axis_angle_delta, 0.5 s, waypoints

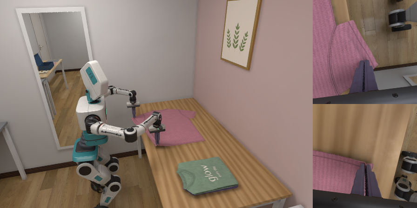R 533 -216 45, 0 0 -100, -100 0 0, 4. L 406 295 45, -1 0 -100, -100 0 1, 1. Base. Camera 237 -1546 1050, 20 88 -43, 97 -23 -3

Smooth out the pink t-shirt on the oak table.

right position: -5.1 0.2 0.5; rotation: 0.50 0.81 -0.31 0.4; gripper: 0.5
left position: -5.1 0.2 0.0; rotation: 0.49 -0.86 0.15 0.2; gripper: 0.2
